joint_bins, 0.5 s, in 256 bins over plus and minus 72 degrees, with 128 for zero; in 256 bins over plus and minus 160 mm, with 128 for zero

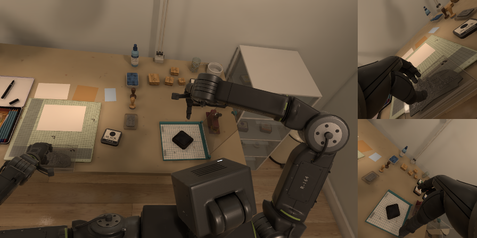R joints 146 18 -113 101 -75 72 -102, 473 -5 358, 0 0 -100, 100 -3 0, 81, tips 13 -10 103, 18 89 104, 3 90 105, -11 90 102, -24 88 86. L joints 49 107 -76 115 62 -14 34, 421 485 68, 22 -2 -97, -97 -1 -22, 28, tips 13 -21 104, 18 -64 105, 4 -57 106, -10 -58 102, -24 -60 92. Torso joints 595. Camera -82 160 979, 61 -16 -77, -6 -98 16

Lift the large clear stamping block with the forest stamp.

128 128 128 128 128 128 128 255 128 128 128 128 128 128 128 128 128 128 128 128 128 128 128 171 136 69 123 120 177 111 61 128 128 128 128 133 128 127 127 128 128 128 128 128 128 128 128
